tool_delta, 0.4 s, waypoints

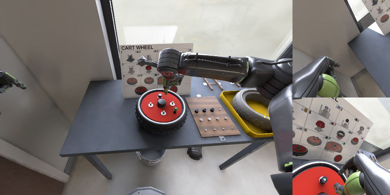R 101 372 425, 1 100 0, 42 0 91, 11, tips 15 28 123, 18 63 125, 7 44 65, -10 43 57, -22 41 51. L -434 272 268, 0 100 0, 7 -1 -100, 72, tips 16 12 123, 15 -105 124, 6 -44 74, -10 -40 66, -21 -39 59. Base. Head -4 45. Camera 523, 0 71 71, 100 0 0

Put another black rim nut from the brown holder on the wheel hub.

R411536501501500450507t500495501i497508500m500499509r500498509l501498508 L501500500500500500499t500500500i499500500m500500500r500500500l500500500 B500500500
